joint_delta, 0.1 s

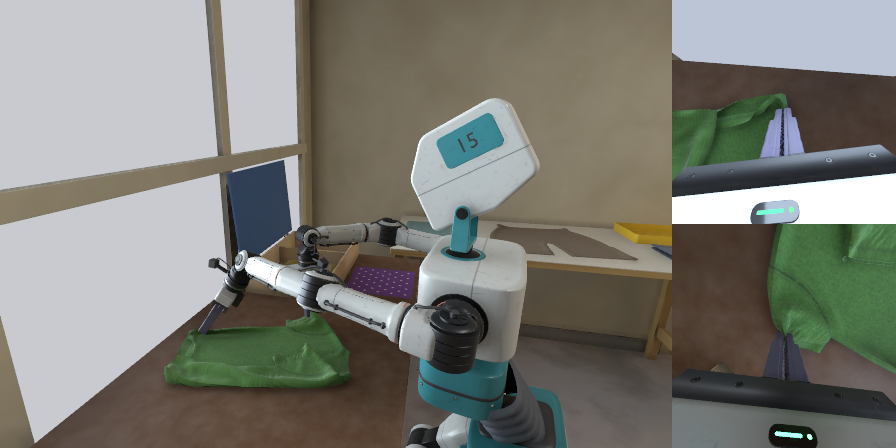R joints 92 16 -86 72 -88 95 -87, 531 -64 33, -1 2 -100, 59 81 1, 4. L joints 93 -6 -114 18 -94 65 -123, 770 155 27, 50 25 -83, 45 -89 0, 2. Torso joints 204. Base. Camera -21 860 631, 43 -86 -27, -90 -44 0

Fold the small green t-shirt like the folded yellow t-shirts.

R516492517493522517541502 L525534494572492504535498
